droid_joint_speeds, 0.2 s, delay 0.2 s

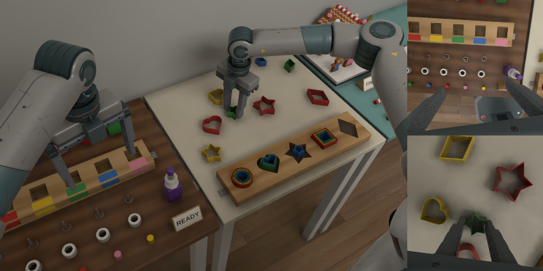R joints 99 41 -105 86 -82 81 -51, 678 -287 24, 0 0 -100, -100 -9 0, 44. L joints 115 36 -92 95 112 -101 60, 594 195 253, 0 0 -100, 0 -100 0, 128. Torso joints 569. Base. Camera 147 314 865, 47 -42 -78, -65 -76 2

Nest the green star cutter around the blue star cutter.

[0.20, 0.10, 0.05, 0.23, 0.06, 0.19, 0.22, 0.68, 0.00, 0.00, 0.00, 0.01, 0.00, 0.00, 0.00, 0.00, 0.000, 0.000, 0.000, 0.00]
